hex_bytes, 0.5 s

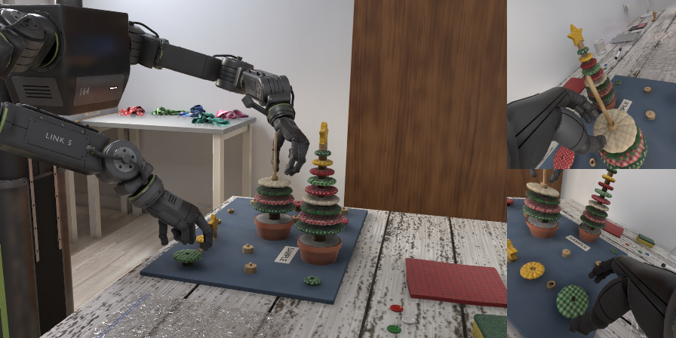R -123 348 933, 4 94 33, 99 0 -13, 66, tips 13 1 105, 20 79 106, 5 79 105, -9 34 56, -18 33 50. L 68 251 1132, -21 95 -23, -68 3 73, 28, tips 12 -19 104, 20 -59 106, 5 -59 105, -8 -34 55, -18 -33 50. Base. Camera 409, 0 22 98, 100 -1 0

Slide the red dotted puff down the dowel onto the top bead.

8058018018008008003128008008008008008008008008008008008008008008003396C49A189783F56B1588009048028016FE8028016F5802800800800800800800800800800
